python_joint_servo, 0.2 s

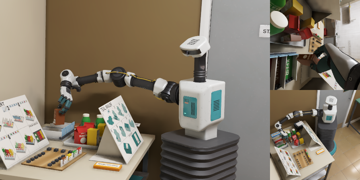R joints -43 111 37 4 84 26, 455 -639 1031, 51 -12 -85, 11 99 -7, 23, tips 15 28 124, 23 66 125, 6 66 125, -10 43 56, -22 42 51. Torso joints 286. Base. Camera 1615 1119 1470, -70 -70 -14, -71 70 5
arm.servo_j([-0.758, 1.935, 0.638, 0.062, 1.469, 0.446])
arm.gripper.move(0.023)
arm.move_thumb(0.015, 0.028, 0.124)
arm.move_index(0.023, 0.066, 0.125)
arm.move_middle(0.006, 0.066, 0.125)
arm.move_ring(-0.010, 0.043, 0.056)
arm.move_little(-0.022, 0.042, 0.051)
torso.move(0.286)
base.move(0.000, 0.000, 0.000)

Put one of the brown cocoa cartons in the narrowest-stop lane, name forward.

arm.servo_j([-0.693, 1.908, 0.657, 0.008, 1.351, 0.585])
arm.gripper.move(0.008)
arm.move_thumb(0.016, 0.045, 0.120)
arm.move_index(0.022, 0.058, 0.123)
arm.move_middle(0.006, 0.058, 0.122)
arm.move_ring(-0.010, 0.042, 0.056)
arm.move_little(-0.021, 0.041, 0.051)
